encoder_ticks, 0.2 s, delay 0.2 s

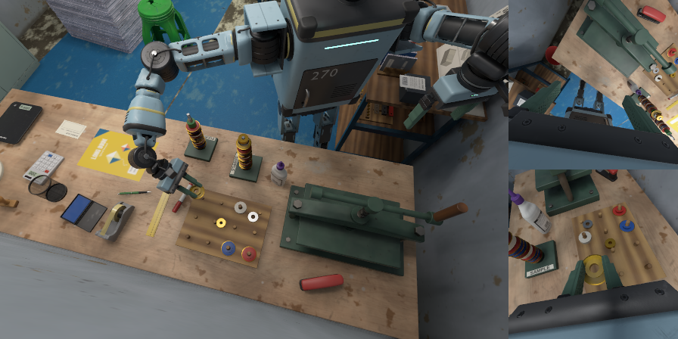R joints 100 95 -114 80 -38 64 -94, 346 -568 157, 37 60 -71, 85 -52 1, 31. L joints 121 14 -74 75 -71 116 -112, 427 61 496, 0 0 -100, 0 -100 0, 110. Torso joints 520. Base. Camera 694 -418 985, -42 7 -91, 20 98 -1
3190,3134,751,2963,1611,2780,975,31,3420,2205,1200,2896,1239,3364,777,110,520,0,0,2048

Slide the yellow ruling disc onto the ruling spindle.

3266,3283,841,3078,1502,2976,1014,21,3422,2206,1201,2898,1239,3364,778,110,520,0,0,2048
